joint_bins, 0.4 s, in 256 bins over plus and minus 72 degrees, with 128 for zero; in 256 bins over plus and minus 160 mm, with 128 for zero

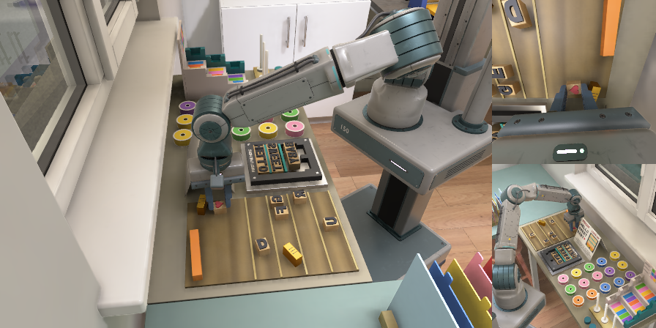R joints -37 59 -59 87 54 65 78, 641 22 29, 1 -1 -100, 93 -36 1, 27. Torso joints 453. Base. Camera 883 545 633, -39 -65 -65, -85 53 -2

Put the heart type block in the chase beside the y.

127 125 126 128 126 130 129 44 128 128 128 128
